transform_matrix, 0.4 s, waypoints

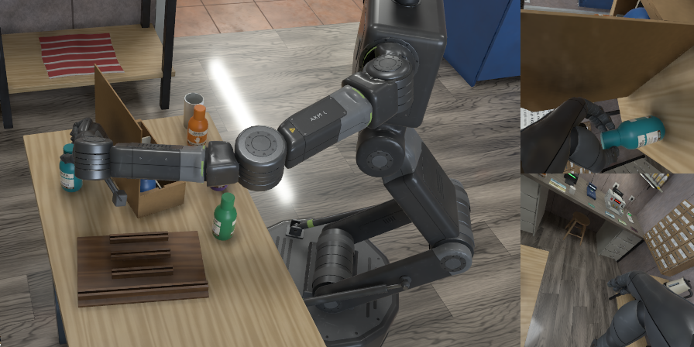R 517 -31 382, 0 0 -100, 100 0 0, 96, tips 15 -12 123, 21 106 124, 4 106 125, -13 107 122, -28 104 102. L 645 370 102, 72 -26 -64, 33 94 0, 24, tips 14 -26 124, 24 -65 125, 6 -65 125, -10 -40 66, -21 -39 59. Base. Camera 238 1414 1117, 1 -73 -68, -98 -14 14
right matrix: 0.001 1.000 -0.002 0.517 1.000 -0.001 -0.004 -0.031 -0.004 -0.002 -1.000 0.382; gripper: 0.096; thumb: 0.015 -0.012 0.123; index: 0.021 0.106 0.124; middle: 0.004 0.106 0.125; ring: -0.013 0.107 0.122; little: -0.028 0.104 0.102
left matrix: -0.606 0.335 0.721 0.645 0.214 0.942 -0.258 0.370 -0.766 -0.002 -0.643 0.102; gripper: 0.024; thumb: 0.014 -0.026 0.124; index: 0.024 -0.065 0.125; middle: 0.006 -0.065 0.125; ring: -0.010 -0.040 0.066; little: -0.021 -0.039 0.059
base: 0.000 0.000 0.000

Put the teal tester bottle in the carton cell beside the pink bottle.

left matrix: -0.609 0.319 0.726 0.649 0.204 0.948 -0.245 0.370 -0.766 -0.001 -0.643 0.124; gripper: 0.008; thumb: 0.016 -0.037 0.122; index: 0.023 -0.060 0.124; middle: 0.006 -0.060 0.123; ring: -0.010 -0.040 0.061; little: -0.020 -0.039 0.056
